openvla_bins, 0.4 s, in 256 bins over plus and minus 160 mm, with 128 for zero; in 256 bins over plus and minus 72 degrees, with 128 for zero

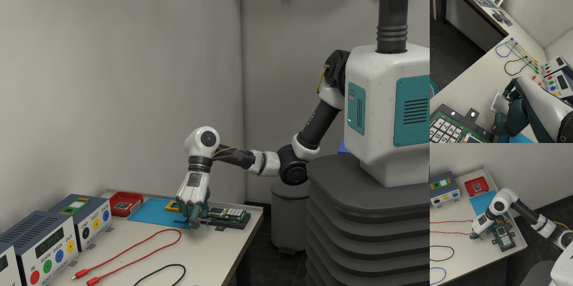R -39 214 1319, 5 94 34, -31 34 -89, 23, tips 16 20 107, 17 73 107, 7 44 63, -10 42 56, -22 41 51. Base. Camera 1545, -5 -94 -34

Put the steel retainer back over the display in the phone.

156 108 175 128 131 129 23 128 128 128 128 128 128 128 128 128 128 128 128 128 128 128 128 128 128
